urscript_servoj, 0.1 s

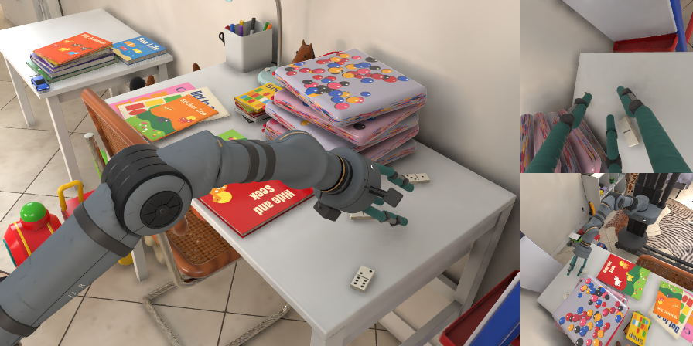R joints 16 -14 51 58 -12 22 -148, 918 -84 44, 78 -7 -63, -39 -83 -39, 59. Torso joints 465. Base. Camera 306 -511 653, 46 65 -61, 82 -57 0
servoj([0.2848, -0.2441, 0.8946, 1.0171, -0.2106, 0.3916, -2.5776])
rq_move(137)
set_torso([0.465])
set_base([0.000, 0.000, 0.0000])

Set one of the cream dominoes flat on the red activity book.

servoj([0.2310, -0.2168, 0.8408, 1.0541, -0.2893, 0.4998, -2.5317])
rq_move(140)
